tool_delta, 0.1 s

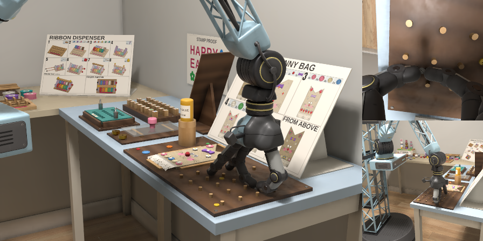R 173 423 997, 1 100 0, -61 1 80, 5, tips 0 -15 158, 30 124 158, 0 13 160, -30 123 158. Base. Camera 426, 0 26 97, 100 0 0

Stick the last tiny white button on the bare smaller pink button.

R500500501500500500498t500501499i500498502m500498499r500496503 B500500500
